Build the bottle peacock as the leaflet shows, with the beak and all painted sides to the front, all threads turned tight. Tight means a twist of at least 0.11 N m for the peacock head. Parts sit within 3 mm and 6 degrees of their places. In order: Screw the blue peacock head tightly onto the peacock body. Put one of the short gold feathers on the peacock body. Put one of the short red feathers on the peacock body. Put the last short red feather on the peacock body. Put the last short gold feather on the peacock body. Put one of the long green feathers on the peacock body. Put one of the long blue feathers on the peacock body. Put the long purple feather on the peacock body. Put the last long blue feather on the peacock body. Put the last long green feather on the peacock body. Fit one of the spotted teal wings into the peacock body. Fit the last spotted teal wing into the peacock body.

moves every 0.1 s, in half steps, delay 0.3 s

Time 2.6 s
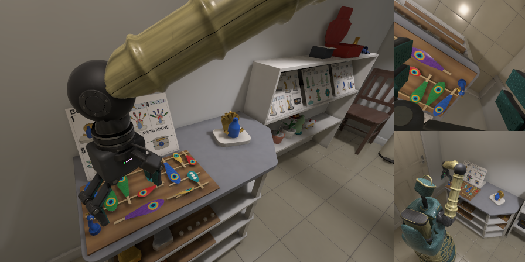C533 R466583308500600500435500424112e573472321

hold
R500496500
R500488500e500488500
R500476500e500474500
R499466498e498464501
R499456498e500458500
R500448500e504456499
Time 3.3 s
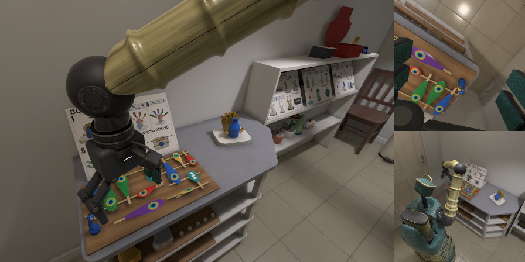C533 R465581308500600500435500424112e573471321

R500448500e504456499
R500456500e502458499
R500460500e500460500
R500460500e500460500
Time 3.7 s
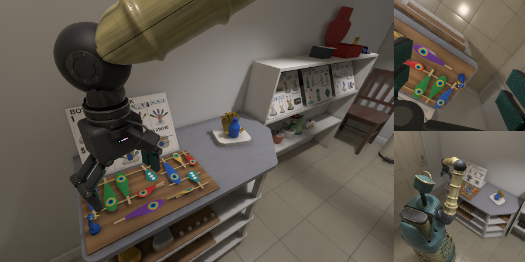C533 R465570308500600500435500424112e574462321

R500458500e500460500
R500462500e500460500
R499462498e500460500
R499460498e500460500
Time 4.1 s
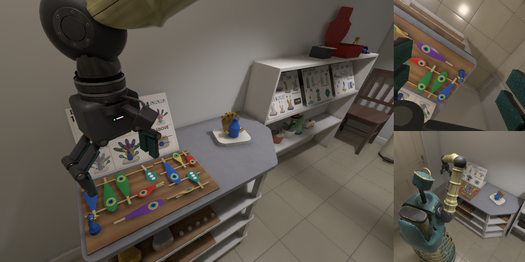C533 R465561308500600500435500424112e574453321

R500460500e500460500
R502460499e500460500
R500458500e500460500
R500460500e500460500
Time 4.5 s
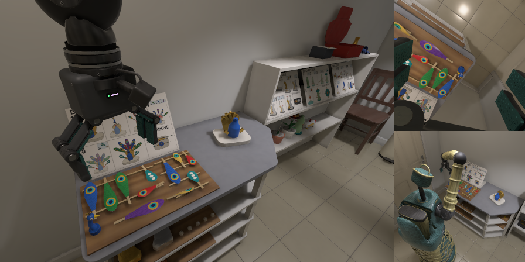C533 R465552308500600500435500424112e574444321

R500462500e500460500
R500462500e498460501
R499470498e496462501
R499482498e494472502
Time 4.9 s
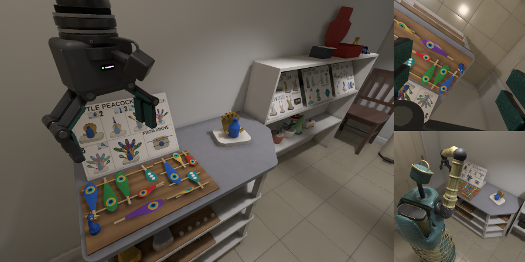C533 R466543308500600500435500424112e574435321

R500492500
hold
hold
hold
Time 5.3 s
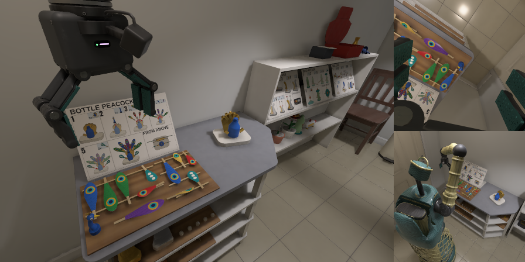C533 R465538308500600500435500424112e573427321

hold
hold
B500500506
B500500518
B500500531
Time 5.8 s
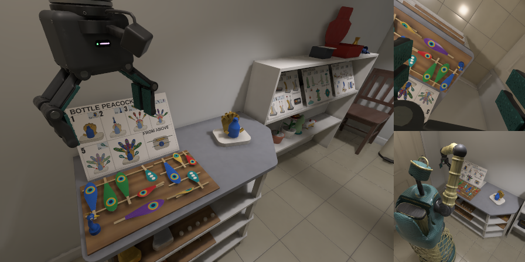C533 R466538308500600500435500424112e573427321

R497500495 B500500541
B500500551
B500500561
R499500498 B500500568
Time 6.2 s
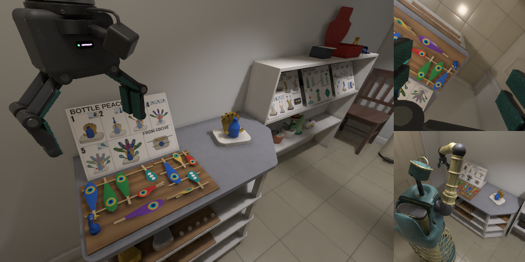C533 R461538301500600500439500421112e568427320

R497500497 B500500572
B500500574
B500500575
R502498499 B500500574
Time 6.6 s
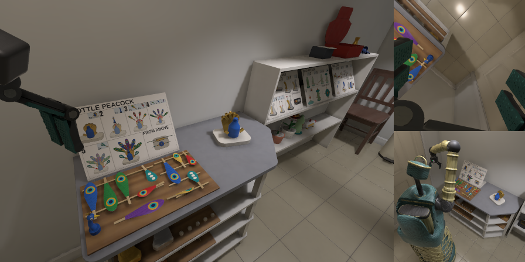C533 R448538275500600500454500411112e550427312

B500500570
B500500564
B500500555
B500500546
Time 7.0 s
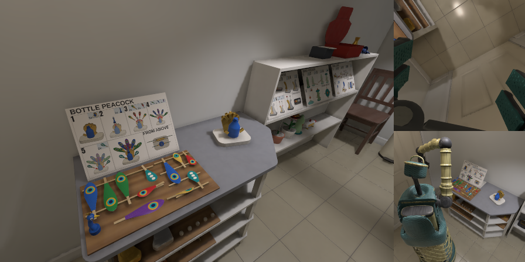C533 R439538240500600500476500403112e530427299

B500500535
R501500504 B500500522
B500500510
R501498504 B506500502
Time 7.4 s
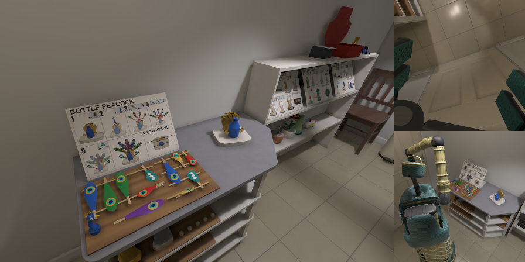C533 R438538212500600500493500400112e517427286

B518500500
B532500500
B543500500
B550500499
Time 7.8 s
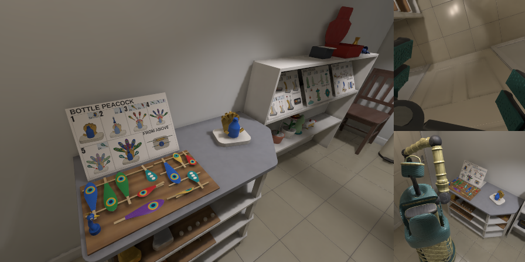C533 R438537206499600500497500400112e513427283

B552500499
B551500500
B545500500
B535500500
